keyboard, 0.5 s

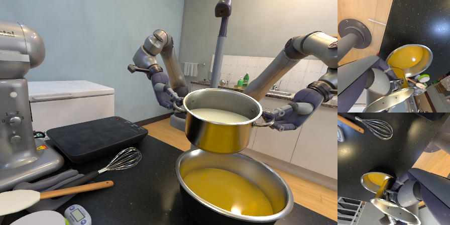R 40 117 547, 59 1 -80, 19 97 15, 0, tips 18 53 134, 24 65 138, 6 56 136, -13 62 135. L 296 118 446, -97 4 -26, 2 -97 -23, 0, tips 17 -49 135, 24 -66 138, 6 -55 137, -13 -60 133. Camera 1171, 3 29 96, 100 -9 0

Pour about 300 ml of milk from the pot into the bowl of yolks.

R> d43 f10 s20 i5 q2 l2 L> d46 f11 s11 i5 q2 l2 thumb -1 1 0
